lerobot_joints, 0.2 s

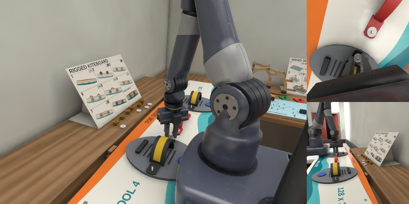R joints 29 35 131 1 14 17, 269 -114 48, 0 0 -100, -72 -70 0, 24. Torso joints 594. Base. Camera 83 482 477, 37 -83 -42, -91 -42 3
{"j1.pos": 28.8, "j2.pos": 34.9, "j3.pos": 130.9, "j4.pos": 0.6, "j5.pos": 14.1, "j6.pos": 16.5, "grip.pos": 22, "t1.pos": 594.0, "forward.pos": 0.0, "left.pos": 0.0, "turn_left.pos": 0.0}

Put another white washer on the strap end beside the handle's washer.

{"j1.pos": 28.9, "j2.pos": 36.4, "j3.pos": 130.8, "j4.pos": 0.6, "j5.pos": 12.7, "j6.pos": 16.4, "grip.pos": 1, "t1.pos": 594.0, "forward.pos": 0.0, "left.pos": 0.0, "turn_left.pos": 0.0}
